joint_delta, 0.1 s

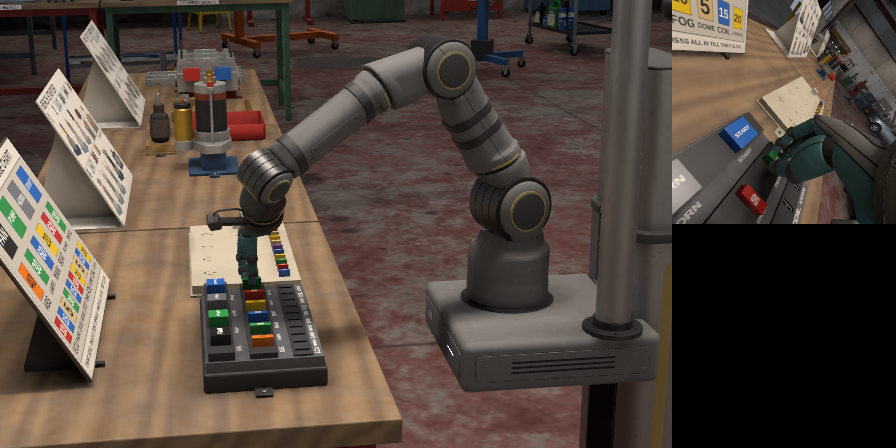R joints -17 23 0 100 -38 72 119, 473 18 51, -1 0 -100, 9 -100 0, 3, tips 14 31 104, 22 47 104, 6 46 104. Torso joints 445. Base. Camera 534 1672 628, -11 -95 -29, -99 12 -1

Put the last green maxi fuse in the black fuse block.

R498513500505498486510497t502529484i495487494m498486493 B500500500
